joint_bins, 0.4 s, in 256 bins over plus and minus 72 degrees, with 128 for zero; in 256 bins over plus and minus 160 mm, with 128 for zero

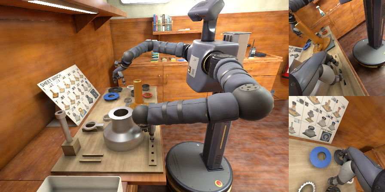R joints 98 35 -99 99 60 -92 102, 595 -183 134, -1 0 -100, 79 -61 -1, 53, tips 15 0 124, 15 93 126, 7 44 74, -10 41 66, -21 39 59. L joints 90 76 -106 100 129 -70 -83, 405 324 45, -9 -4 -99, 9 99 -5, 18, tips 15 -24 125, 15 -69 125, 7 -44 74, -10 -40 65, -22 -39 60. Torso joints 642. Base. Camera 454 867 510, -4 -90 -43, -100 6 -4

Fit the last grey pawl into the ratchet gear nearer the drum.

128 128 128 128 128 128 128 143 128 128 128 128 128 128 128 128 128 128 128 128 128 128 128 126 128 128 128 128 131 128 23 128 122 128 128 130 128 128 128 128 128 128 128 128 128 128 128 128 128 128
